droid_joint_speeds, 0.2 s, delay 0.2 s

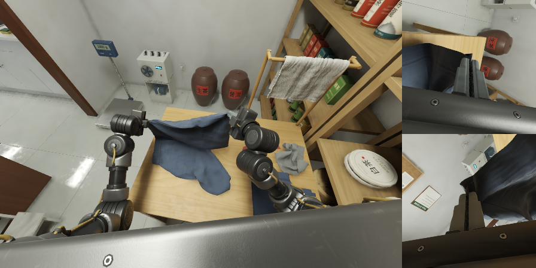R joints 14 14 -40 136 60 -73 88, 531 -173 1108, 90 17 -41, -45 38 -81, 2. L joints 17 2 -4 104 -11 -77 90, 635 226 990, 70 -4 -71, 68 -27 68, 3. Torso joints 872. Base. Head -6 54. Camera 123 -7 1558, 58 -6 -81, -10 -100 0

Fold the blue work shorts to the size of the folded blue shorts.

[-0.01, -0.01, 0.01, 0.00, 0.00, 0.00, -0.02, 1.00, 0.00, 0.00, 0.00, 0.00, 0.00, 0.00, 0.00, 1.00, 0.000, 0.000, 0.000, 0.00, 0.00, 0.00]
